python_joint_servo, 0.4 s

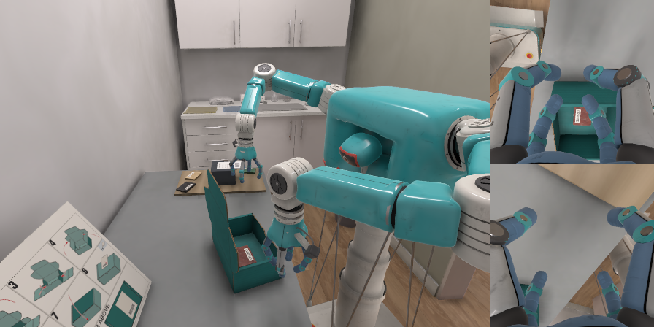R joints 94 73 -107 119 91 -60 -88, 395 -300 913, 1 0 -100, -86 51 -1, 92, tips 0 -53 123, 52 0 123, 0 53 123, -53 0 123. L joints 78 56 -76 106 -92 83 116, 447 215 937, 0 0 -100, 63 77 0, 36, tips 0 25 123, 24 0 123, 0 -25 123, -25 0 123. Torso joints 458. Base. Camera 647 620 1374, -24 -89 -40, -96 27 -1
right.servo_j([1.637, 1.275, -1.875, 2.084, 1.593, -1.053, -1.528])
right.gripper.move(0.092)
right.move_thumb(0.000, -0.053, 0.123)
right.move_index(0.052, 0.000, 0.123)
right.move_middle(0.000, 0.053, 0.123)
right.move_ring(-0.053, 0.000, 0.123)
left.servo_j([1.356, 0.985, -1.327, 1.846, -1.598, 1.441, 2.019])
left.gripper.move(0.036)
left.move_thumb(0.000, 0.025, 0.123)
left.move_index(0.024, 0.000, 0.123)
left.move_middle(0.000, -0.025, 0.123)
left.move_ring(-0.025, 0.000, 0.123)
torso.move(0.458)
base.move(0.000, 0.000, 0.000)

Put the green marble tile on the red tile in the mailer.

right.servo_j([1.572, 1.563, -1.900, 2.116, 1.592, -1.044, -1.844])
right.move_index(0.053, 0.000, 0.123)
left.move_index(0.025, 0.000, 0.123)
